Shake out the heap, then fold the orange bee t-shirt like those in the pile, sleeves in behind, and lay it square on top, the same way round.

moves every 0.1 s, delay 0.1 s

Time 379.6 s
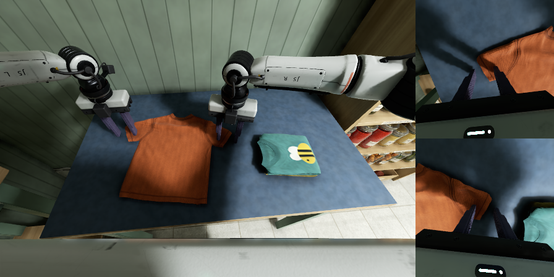C554 R516617338500600500598500480049e582536305 L424617344500600500600500509049e383525285 E500554

hold
R500500500 L500501500
R500501500 L500502500
R500502500 L500502500
L500502500
R500501500
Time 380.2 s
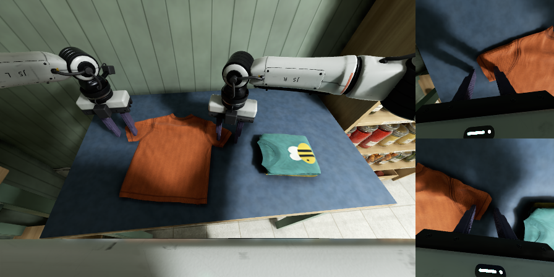C554 R516617338500600500598500480049e582537305 L424617344500600500600500509049e383526285 E500554

R500502500500500500495 L500502500500500500495
R499502501 L501502500
R498501501500500500488 L502501500500500500489
R497500500 L503500500
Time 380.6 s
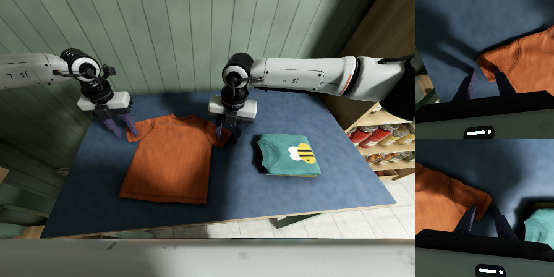C554 R516618338500600500598500480049e582537305 L424618344500600500600500509046e383526285 E500554

R497500500500500501482 L503500500500500500493
R498500501 L502501501
R498500501500500500476 L502501501500500500490
R497500501 L502501500500500500490
